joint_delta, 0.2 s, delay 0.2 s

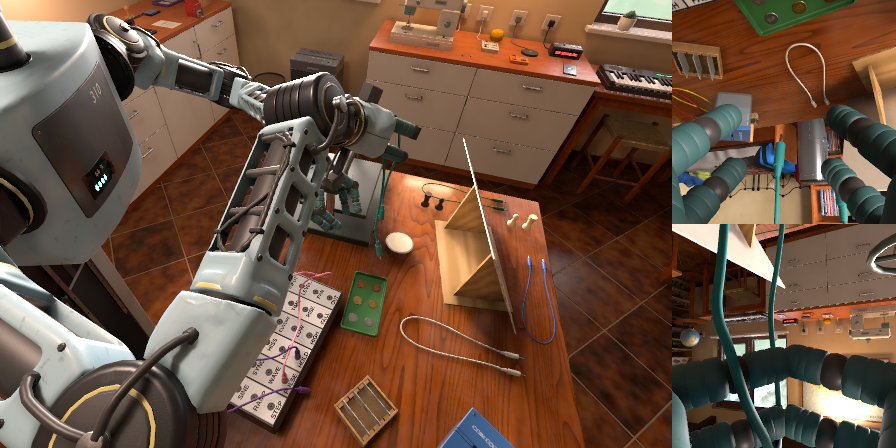R joints 83 40 -68 112 64 -54 -59, 554 6 1230, 61 62 -50, -71 70 0, 0, tips 19 -3 107, 19 6 110, -19 5 108, -19 -4 108. L joints 46 41 -57 120 -132 67 111, 493 34 1022, 46 -47 -75, 71 70 0, 48, tips 19 32 131, 19 -32 131, -19 -32 131, -19 32 131. Torso joints 774. Base. Camera 411 -461 1520, 10 68 -72, 99 -9 5

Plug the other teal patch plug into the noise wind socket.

R500500500500500501499500t500511489i500480477m500481481r500518481 L507485494485498512502501t500500500i500500500m500500500r500499500 B500500500
